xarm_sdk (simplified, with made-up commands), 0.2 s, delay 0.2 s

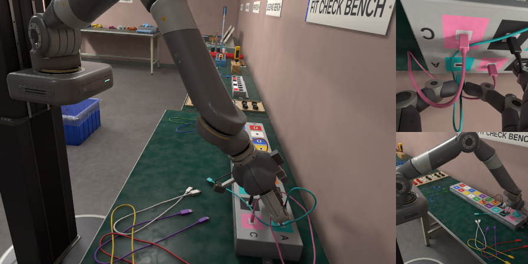R 771 -183 848, 57 22 -79, -23 97 11, 8, tips 0 -19 159, 30 95 175, 0 13 161, -30 95 176. Base. Camera 689 -799 1280, -20 90 -39, 97 24 6
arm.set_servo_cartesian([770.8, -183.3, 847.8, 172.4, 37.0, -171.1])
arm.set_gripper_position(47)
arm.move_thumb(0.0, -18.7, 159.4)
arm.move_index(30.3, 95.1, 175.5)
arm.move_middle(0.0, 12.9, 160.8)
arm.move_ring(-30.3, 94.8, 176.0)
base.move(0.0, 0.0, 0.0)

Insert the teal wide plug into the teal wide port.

arm.set_servo_cartesian([772.9, -183.1, 840.6, 173.1, 37.0, -170.7])
arm.set_gripper_position(0)
arm.move_thumb(0.0, 0.1, 147.3)
arm.move_index(30.3, 94.1, 176.0)
arm.move_middle(0.0, -14.1, 142.6)
